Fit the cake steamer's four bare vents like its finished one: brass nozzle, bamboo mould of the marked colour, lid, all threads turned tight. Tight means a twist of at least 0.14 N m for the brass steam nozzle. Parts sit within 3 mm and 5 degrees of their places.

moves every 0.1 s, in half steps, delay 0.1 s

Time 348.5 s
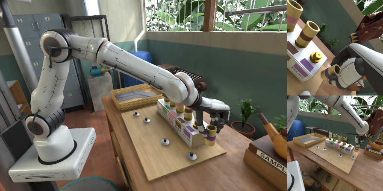C525 R565607383521597491586486550034t522535677i534591678m508591679r486558581l470559574e430512385

R477412552501448502500
R469444571501444502500
R468472578503448501500r500502499
R474500560503464501500
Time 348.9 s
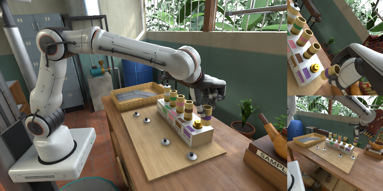C525 R561589394522597498565487575034t522535677i534591678m508591679r486560580l469559573e429511385

R482516538503480501500
R491514517
hold
hold
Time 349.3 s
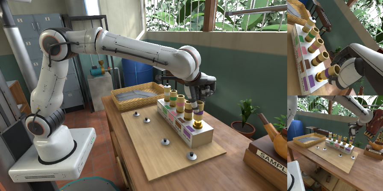C525 R557591404522597502551486585034t522535677i534591678m508591679r486561579l469559572e430511386

hold
R501508502498500501500
R504520502496500500500
R504530502496500500500
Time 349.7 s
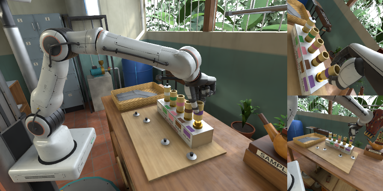C525 R557591404522598502551487585034t522535677i534591678m508591679r486561579l469559572e431512386

R501532502
R498528501498500501500
R497518499
R497506499
